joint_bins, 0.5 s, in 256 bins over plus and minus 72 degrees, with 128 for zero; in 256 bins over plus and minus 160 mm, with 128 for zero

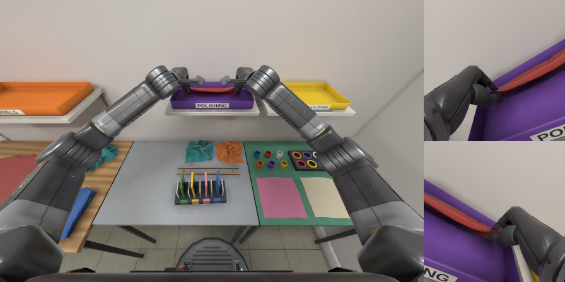R joints 68 27 -52 93 20 -68 53, 656 -108 411, 52 10 -85, 85 0 52, 0, tips 15 39 125, 16 53 126, 7 45 63, -10 42 56, -22 41 51. L joints 72 28 -58 93 21 -67 58, 656 103 411, 52 -10 -85, -85 0 -52, 0, tips 16 -37 125, 17 -52 126, 7 -45 63, -10 -43 56, -22 -42 51. Torso joints 393. Base. Head 0 47. Camera 73 0 704, 68 0 -73, 0 -100 0

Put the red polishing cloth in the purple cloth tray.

127 130 127 132 133 122 129 0 128 128 128 128 128 128 128 128 128 128 128 128 128 128 128 126 129 128 132 132 123 128 0 128 128 128 128 128 128 128 128 128 128 128 128 128 128 128 128 128 128 128 128 128
